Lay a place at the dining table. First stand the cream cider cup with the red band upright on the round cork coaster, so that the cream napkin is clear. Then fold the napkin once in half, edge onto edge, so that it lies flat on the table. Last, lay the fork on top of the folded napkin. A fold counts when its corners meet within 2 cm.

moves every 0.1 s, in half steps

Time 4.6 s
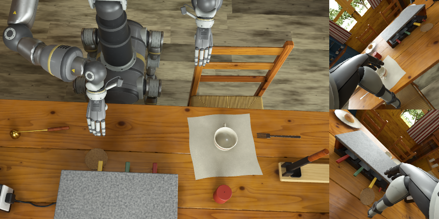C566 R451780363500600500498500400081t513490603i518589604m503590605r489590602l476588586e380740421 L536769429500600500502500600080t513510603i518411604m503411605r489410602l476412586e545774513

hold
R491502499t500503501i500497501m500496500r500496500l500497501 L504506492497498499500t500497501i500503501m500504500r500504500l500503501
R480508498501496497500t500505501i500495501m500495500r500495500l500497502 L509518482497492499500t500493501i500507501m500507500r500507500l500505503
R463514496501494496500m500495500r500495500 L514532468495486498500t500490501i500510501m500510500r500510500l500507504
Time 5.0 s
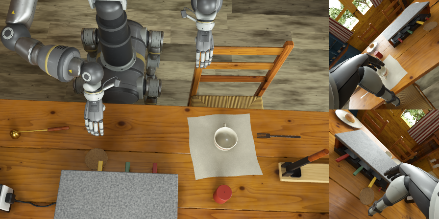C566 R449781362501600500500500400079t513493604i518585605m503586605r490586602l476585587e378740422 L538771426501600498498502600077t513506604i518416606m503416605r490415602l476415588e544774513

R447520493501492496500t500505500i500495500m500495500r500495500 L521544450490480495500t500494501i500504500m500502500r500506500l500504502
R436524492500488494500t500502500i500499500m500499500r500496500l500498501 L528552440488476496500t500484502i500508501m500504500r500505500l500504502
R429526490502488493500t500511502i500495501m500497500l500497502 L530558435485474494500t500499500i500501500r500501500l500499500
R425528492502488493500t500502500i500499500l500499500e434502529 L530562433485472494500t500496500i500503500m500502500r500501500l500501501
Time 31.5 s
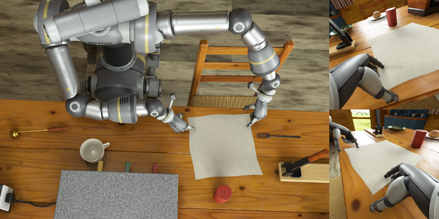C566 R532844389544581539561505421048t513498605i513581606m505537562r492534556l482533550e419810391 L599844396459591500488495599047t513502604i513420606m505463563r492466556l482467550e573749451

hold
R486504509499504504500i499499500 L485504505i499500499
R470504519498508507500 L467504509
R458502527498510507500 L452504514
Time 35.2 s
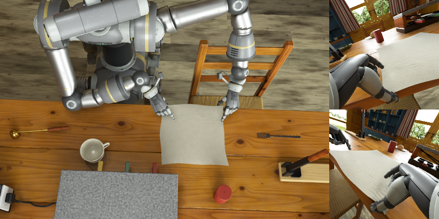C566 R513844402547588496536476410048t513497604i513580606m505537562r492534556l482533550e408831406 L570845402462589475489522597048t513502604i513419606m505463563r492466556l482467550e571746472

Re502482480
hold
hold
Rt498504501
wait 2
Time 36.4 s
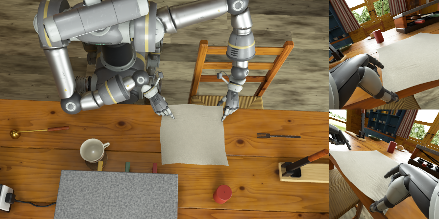C566 R513844402547588495536476410048t512498605i513580606m505537562r492534556l482533550e409824399 L570845402462589475489522597048t513502604i513419606m505463563r492466556l482467550e571746472

Rt499505500e513438451
Re514436455
Re518434460
Re517442469
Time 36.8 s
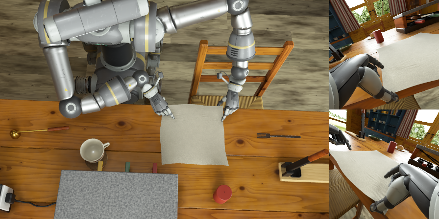C566 R513844402547588495536476410048t512498604i513580606m505537562r492534556l482533550e412810389 L570845402462589475489522597048t513502604i513419606m505463563r492466556l482467550e571746472

hold
hold
hold
R499496498505500502500 L500496500
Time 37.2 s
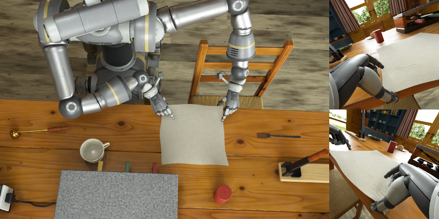C566 R513844402547588496536476410048t513498604i513580606m505537562r492534556l482533550e413807388 L570845402462589475489522597048t513502604i513419606m505463563r492466556l482467550e571746472

R501494496508498506500e496502499 L499490498
R500494494511498509500e494506502 L499488496502500499500
R502494493511498509500e495508504 L499488492504500501500
R503494490511496509500t500499500 L499490492504500501500
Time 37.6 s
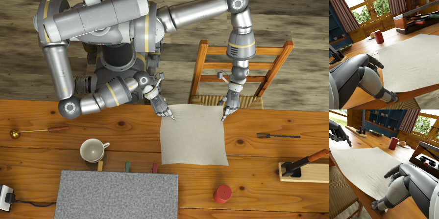C566 R513843401542591503538485409044t512502605i513580606m505537562r492534556l482533550e413808388 L570842401462589477489520597048t513502604i513419606m505463563r492466556l482467550e570744472

R503494490511496509500t501497500e496506501 L499490492504500501500
R501494491509496508500t501496500e498510505 L501492489507500502500
R501496491506498506500e499508504 L501496489507500502500
R502498495503498503500e501504502 L501498496504500501500
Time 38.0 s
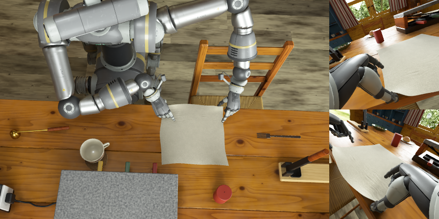C566 R513841399536593510541494409047t512498605i513580606m505537562r492534556l482533550e412809388 L570841399461590481488516598048t513502604i513419606m505463563r492466556l482467550e570742470

hold
L500500500
hold
Rt500501500 Lt500498500
R498500501501500502500t500505500i500497500e501506504 Lt500494500i500504500
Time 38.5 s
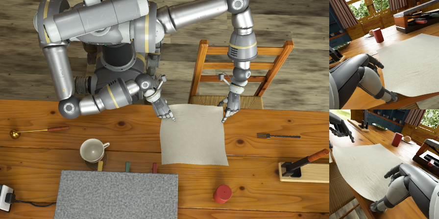C566 R513841399536593511542494409047t512498605i513580606m505537562r492534556l482533550e412809388 L570841399461590481488515598047t513501604i513419606m505463563r492466556l482467550e570741469

R498500501501498504500e501512508 L499500503502500499500
R499500503499498504500t500504500e503514509 Lt500495500
R499500503499498504500t500504500i500497500e503512509 L499500503502500499500t500495500i500503500
R499500504499498504500t500504500e503512509 L499500504503500501500i500503500
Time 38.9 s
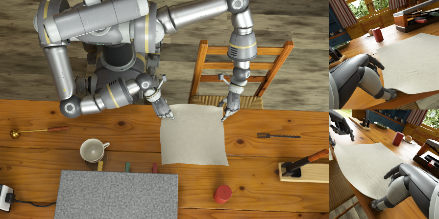C566 R513841400533594512543496410040t513504605i513576606m505537562r492534556l482533550e413812390 L570841400461591483488514598038t513494604i513424606m505463563r492466556l482467550e570741469

R499500504499498504500i500497500e503512509 L499500504503500501500t500496500i500503500
R499500504499498504500t500503500i500497500e503514509 L499502503t500496500i500503500
R499500503499498504500t500503500e503512509 L499502503502500499500i500503500
R499500503499498504500t500503500i500497500 L499500504504500501500t500497500i500503500
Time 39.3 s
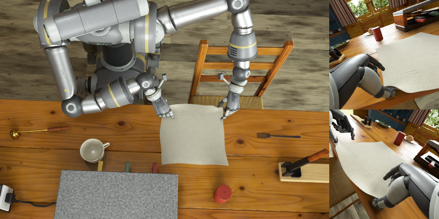C566 R512841401529595512545497411034t513508605i513573606m505537562r492534556l482533550e413814392 L570841400461591484488512599032t513490604i513428606m505463563r492466556l482467550e570740469

R499498504499498504500t500503500i500497500 L499500504t500496500i500503500
R499500504499498504500t500503500 L499500504t500496500i500504500
R499500504499498504500t500504500i500497500 L499500504502500499500
R497500503499498504500t500504500i500497500 L499500504t500497500i500504500
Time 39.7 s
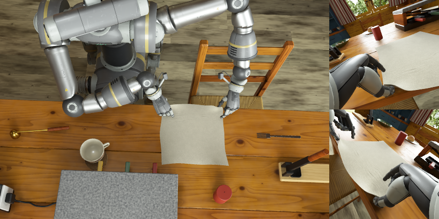C566 R512841402526596512546498411029t512512605i513569606m505537562r492534556l482533550e415814392 L569841401461591486488510599026t513486604i513432606m505463563r492466556l482467550e569739469

R497500503499498504500t500504500 L499500504503500501500t500497500i500505500
R499500504499498504500t500504500i500496500 L499500504503500501500t500496500i500505500
R499498504499498504500t500504500i500495500 Li500506500
R498498505499498504500t500504500i500495500 L499500504502500499500t500496500i500506500
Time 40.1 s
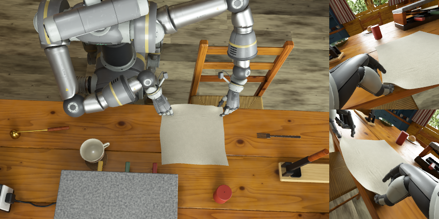C566 R511841402522597511548499412022t513516605i513565606m505537562r492534556l482533550e415813392 L569841402461591487488509599019t513483604i513438606m505463562r492466556l482467550e569738468

R498500505499498504500t500504500i500494500e503510508 L500502506504500501500t500496500i500506500
R498500505499498504500t500504500i500493500e503518514 L499502504i500507500
R498500505501498504500t500504500i500493500e504516511 L499500504t500496500i500507500
R498500505501498502500t500504500i500493500e502508506 L500500506t499496500i500507500
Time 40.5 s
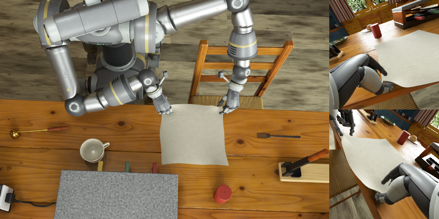C566 R511841404519597512549501413014t513521605i513557606m505537562r492534556l482533550e416815394 L569841404460591489488507599011t513478604i513446606m505463562r492466556l482467550e569738468

R498500505t500505500i500493500 L500500506t500496500i501507500
R498500505t500505500i500493500 L500500506t500496500i501507500
R498500505t500505500i501492500 L498500507t500496500i501507500
R498500505t500505500i501492500 Lt500495500i501507499
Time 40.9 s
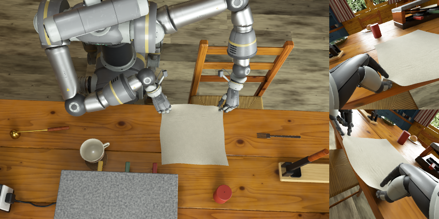C566 R510841405519597512549501413004t513526605i513549606m505537562r492534556l482533550e416816394 L569841405460591489488507599002t513474605i514454606m505463562r492466556l482467550e569737469

R498500505t500505500i501492499 L499500503t500495500i501507498
R497500503t500505500i501492498 Lt500495500i501506498
Rt500505500i501493498 L501500502t500495500
Rt500505500 Lt500494500
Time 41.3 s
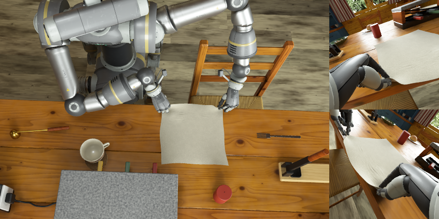C566 R510841405519597512549501413000t513530605i514543605m505537562r492534556l482533550e416816395 L569841405460591489488507599000t513470605i515458605m505463562r492466556l482467550e569737469

Rt500507500 L500500500t500494499
Rt500508499 Lt500493499
Ri500499500 Lt500492499
Rt501512496i502491497m500500499r500500499l500500499 Li500499500
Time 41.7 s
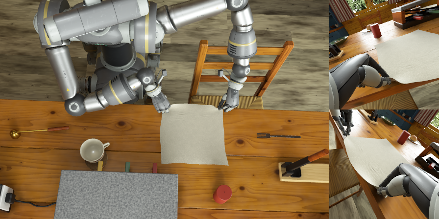C566 R510841405519597512549501413000t513532606i514544606m505537562r492534556l482533550e416816395 L569841405460591489488507599000t513467606i514456606m505463562r492466556l482467550e569737469

Rt502518493i503484493m500500497r500500497l500500498 Lt500494498i500504499r500500499l500500499
Rt502523490i504479490 Lt501489496i502512496m500500498r500500498l500500498
Rm500500497l501500498 Lt502483492i503519492m500500497r500500497
Rt502522491m500500497r500500498l501500498 Lt502479491i503521490l501500498
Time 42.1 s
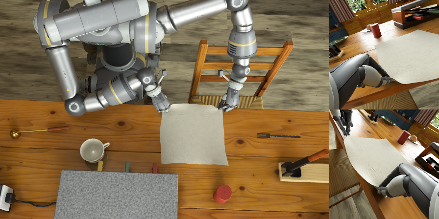C566 R510841405519597512549501413000t512533605i514543605m505537559r492533553l482533548e416816394 L569841405460591489488507599000t513465605i515458605m505463560r492466554l482467549e569737469

Rr500500498 Lm500500497r500500498l501500498
R500498500m500500497r500500498l500500498 L500498500502500499500i503519491m500500497r500500498
R499486503501502497500r500500498l500500498 L500486500504500501500r500500498l500500498
R499470504502506495500m500500498r500500498 L501472502506500500500m500500497r500500498l500500498
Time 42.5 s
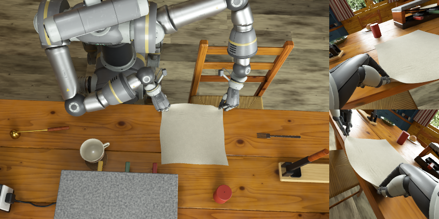C566 R510839405521597512548501412000t513533605i514543605m505537556r492533551l482533546e416816394 L569839405460591491488505599000t512465605i514457605m505463557r492466552l482467546e568736468

R498466507504508494500m500500498r500500498l500500498 L501466502506500500500r500500498
R498470505505506496500m500500498r500501498 L503468501507500502500m500500498r500500498l500499498
R499482503l500501498 L500482500m500500498r500500498
Rm500501498 L500494500r500499498
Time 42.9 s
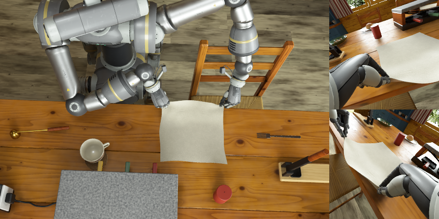C566 R509833407523596514545502411000t513533605i514543605m505537554r492534548l482534544e417816395 L569834406460591494488501599000t512465605i514457605m505463554r492466549l482466544e565729466

Rr499501499 Lm500499498l500499499
Rl500501499
Lr499499499l500499499
Rr500501499
R501490502502502499500e501486491 L501490502502500499500
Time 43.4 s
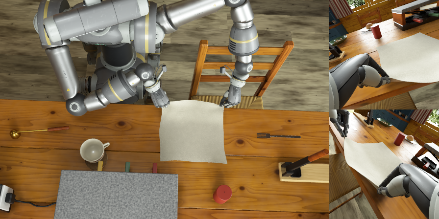C566 R509833407523596514545502411000t513533605i514543605m505538552r491535547l482535542e417816395 L569833406460591494488501599000t512465605i514457605m505462553r491465548l482465543e565729466

R499472504504502499500r500501499e506468479 L501472504506502500500r500499499
R497452510506502500500e511452471 L503454508510504499500
R496440512511502501500e514438468 L503440509513504500500
R498440511511502501500e513436470 L503440508513504500500
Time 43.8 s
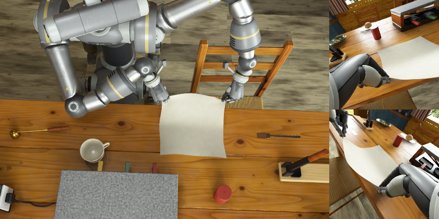C566 R509822409524595519544507410000t513533605i514543605m505538552r492536547l482535542e419806389 L570822408460592502491493599000t512464605i514457605m505462553r491464547l482465543e560719462

R497452510509502501500e511444475 L502452506511504501500
R499470504506502500500e505462484 L501470504
R501488502e502482493
hold
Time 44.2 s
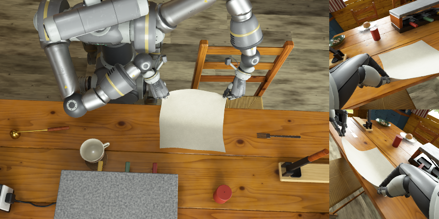C566 R509817410524594522542510410000t513533605i514543605m505538552r492536547l482535542e421797385 L570817409460591506492490599000t512464605i514457605m505462553r491464547l482465543e555712459

hold
L502500499502500499500
hold
hold
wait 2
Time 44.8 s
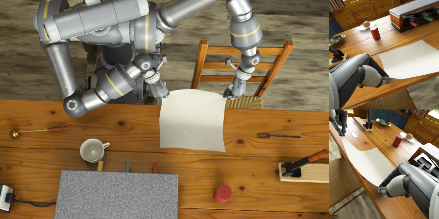C566 R509817410524594522543510410000t513533605i514543605m505538552r492536547l482535542e421797385 L570817409460591507492489599000t512464605i514457605m505462553r491464547l482465543e555712458

R499502484e492482490 L500502483500502500500
R498502465498502501500e483464481 L500504464500504500500
R500504445498504501500e474450475 L502506444500504500500
R499506435498504501500e471458478 L501506430499506498500
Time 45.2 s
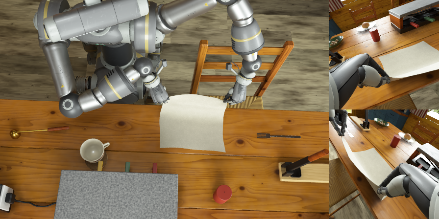C566 R509818403524595521541510409000t513533605i514543605m505538552r492536547l482535542e417790382 L571818401460591508495489599000t512464605i514457605m505462553r491464547l482465543e556714454

R499508429498504501500e472480486 L501508423499506498500
R498512427498504501500e476494491 L501512422500506500500
R499520429 L502520425500506500500
R499530430498502501500 L499530429499504498500
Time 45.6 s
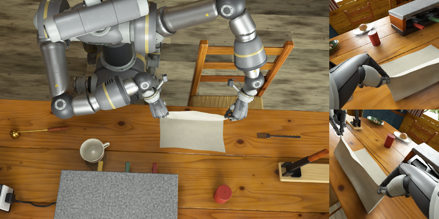C566 R508820387524595519539509408000t513533605i514543605m505538552r492536547l482535542e412788379 L571821385461592510500489599000t512464605i514457605m505462553r491464547l482465543e559720442

R499540435496502501500 L498540433499504498500
R496548438496502501500 L500548439499504498500
R497554442498502501500e489516504 L500554443
R497554448498502501500 L497554448499502498500
